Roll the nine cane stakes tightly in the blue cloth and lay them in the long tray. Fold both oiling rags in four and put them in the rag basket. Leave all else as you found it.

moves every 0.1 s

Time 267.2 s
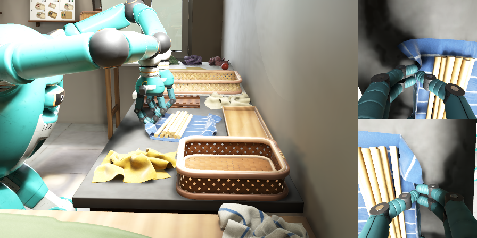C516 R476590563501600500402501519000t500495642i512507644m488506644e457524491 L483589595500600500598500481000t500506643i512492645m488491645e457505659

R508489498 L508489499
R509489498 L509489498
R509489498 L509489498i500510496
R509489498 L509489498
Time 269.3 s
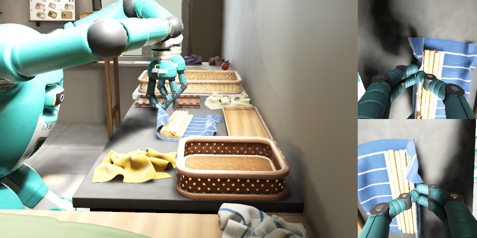C516 R485577560500600500402500519000t500495642i512507644m488506644e456518492 L493576592500600500598500481000t500506643i512493645m488491646e457502655

R504495499 L504494499
R504494499 L505494499
R504494499 L505494500
R504494499 L504495500
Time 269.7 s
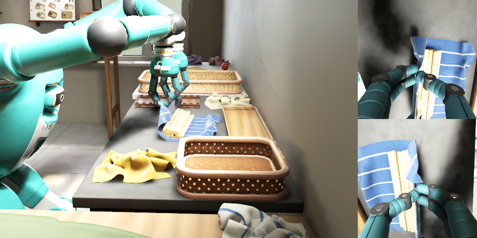C516 R487575560500600500402500519000t500495642i512507644m488506644e456517492 L495573592500600500598500480000t500506643i512493645m488491646e457502654

R503496499 L503496500
R502497499 L502497500
hold
hold
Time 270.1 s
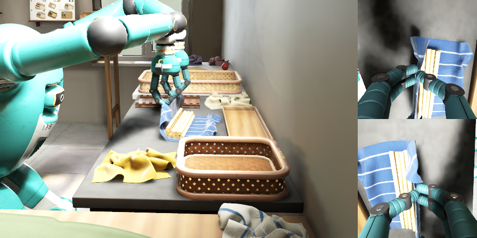C516 R488573560500600500402500519000t500495642i512507644m488506644e456517492 L496572592500600500598500480000t500506643i512493645m488491646e457501654

hold
hold
hold
hold
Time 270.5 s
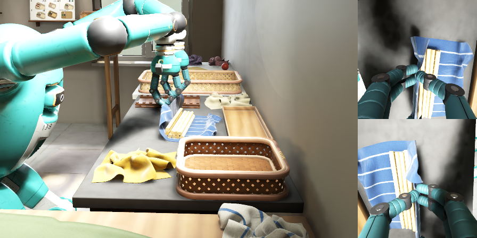C516 R488573560500600500402500519000t500495642i512507644m488506644e456517492 L496572592500600500598500480000t500506643i512493645m488491646e457501654

R502500499500500501500 L502501500500500501500
R505501499500500502500 L505501499500500502500
R509501498500500504500 L509501498500500503500
R512501498500500505500 L512502498500500504500
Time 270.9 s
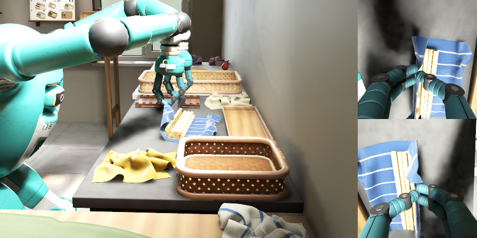C516 R491574559496600500402496519000t500495642i512507644m488506644e457518493 L498573591497600500598503481000t500506643i512493645m488491646e458503652

R514502497500500505500 L514503498500500505500
R514504497500500505500 L514504497500500505500
R514505497501500505500 L514505497501500505500
R514506497500500505500 L513506497501500505500
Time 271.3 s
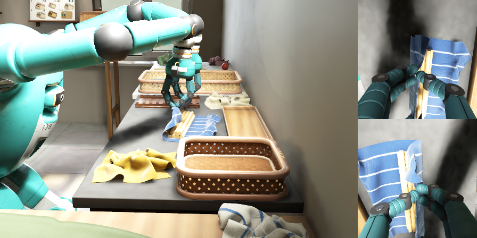C516 R497575558488599501403488519000t500495642i512507644m488506644e458521497 L504574590488599501597512481000t500506643i512493645m488491646e461507645

R514506497500500505500 L513508498500500505500
R512508498500500505500 L512508498500500505500
R510508499500500504500 L510509499500500505500
R509508498500500504500 L509509499500500504500
